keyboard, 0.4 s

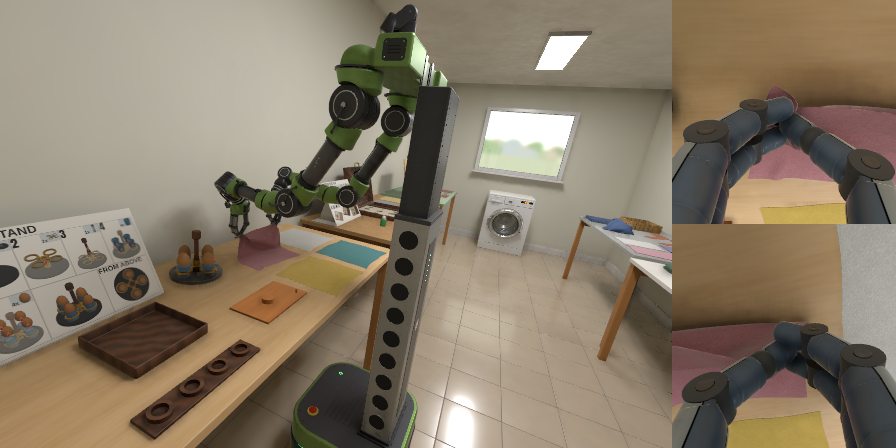R -262 433 1516, 0 100 0, 55 0 83, 0, tips 0 0 144, 12 2 146, -12 5 147. L -376 448 1335, 0 100 0, 54 0 84, 0, tips 0 6 146, 12 -2 147, -12 -4 147. Base. Camera 1381, 3 26 97, 99 -11 0

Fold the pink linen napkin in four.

R> a2 w1 L> a1 w1
